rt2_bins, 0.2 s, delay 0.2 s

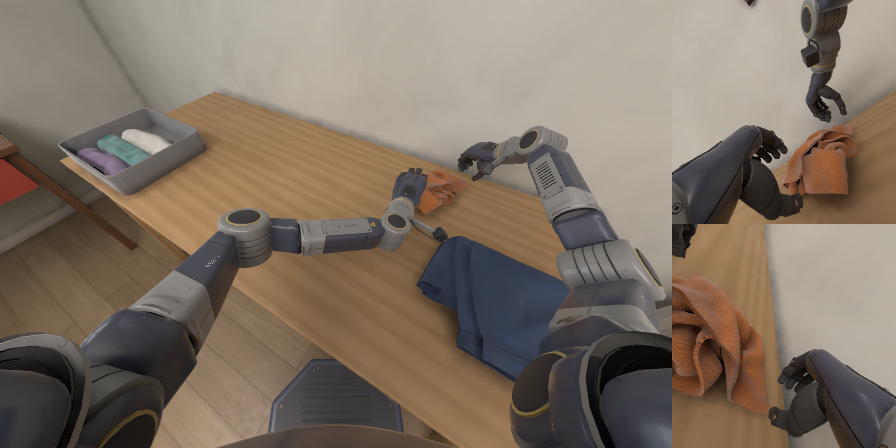R 702 -445 862, 21 -20 -96, 89 44 10, 34, tips 15 22 124, 21 72 125, 4 72 126, -13 72 121, -28 75 109. L 598 -239 872, 63 -31 -71, -64 32 -70, 60, tips 15 -9 124, 21 -84 125, 4 -84 125, -13 -85 121, -28 -87 109. Base. Head 0 52. Camera 110 -3 1341, 62 0 -79, 0 -100 0

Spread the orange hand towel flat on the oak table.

0 128 128 114 128 128 128 164 128 128 128 128 128 128 128 128 128 128 128 128 128 128 128 134 124 124 125 126 128 96 128 128 128 128 128 128 128 128 128 128 128 128 128 128 128 128 128 128 128 128
